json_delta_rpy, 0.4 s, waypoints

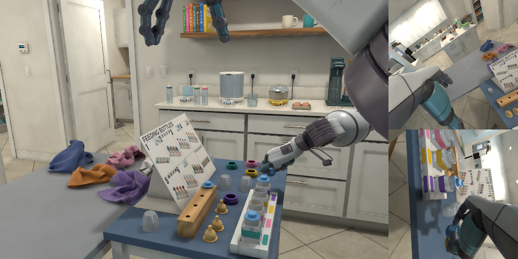R 568 -357 76, 33 -58 -75, 87 50 0, 8, tips 24 37 134, 27 74 136, 9 56 78. L 716 213 568, 0 0 -100, -100 0 0, 119, tips 22 14 152, 30 -130 154, 6 -130 154. Base. Camera 529 785 535, 29 -93 -25, -96 -29 -2

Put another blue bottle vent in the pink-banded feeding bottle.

{"right": {"position": {"x": -0.3, "y": 85.3, "z": 80.6}, "rotation": {"roll": 21.3, "pitch": 11.2, "yaw": 1.2}, "grip": 0.00, "thumb": {"thumb_x": 1.0, "thumb_y": 4.5, "thumb_z": -2.5}, "index": {"index_x": 0.8, "index_y": -4.9, "index_z": -2.2}, "middle": {"middle_x": 0.0, "middle_y": 0.1, "middle_z": 0.0}}, "left": {"position": {"x": -0.1, "y": 0.4, "z": -0.2}}, "base": {"forward": -0.2, "left": 0.1, "turn_left": 0.0}}
